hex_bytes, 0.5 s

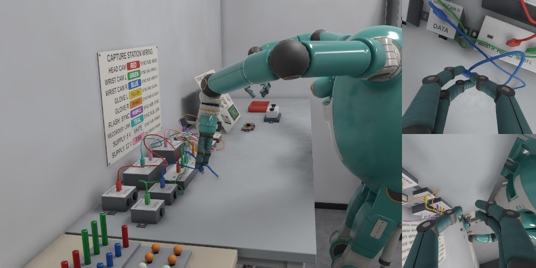R 236 271 1808, -5 67 -74, 93 -25 -29, 23, tips 0 -21 145, 12 19 147, -12 19 147. L -13 387 1220, -19 98 -10, -6 9 99, 0, tips 0 9 143, 12 -16 148, -12 5 141. Base. Camera 1275, -1 24 97, 100 3 0

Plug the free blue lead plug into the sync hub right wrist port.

800800800800800800D2080080080080080080080080080098194A81D6B7CAA5DDFFF80081181180080E7F3800800800800800800
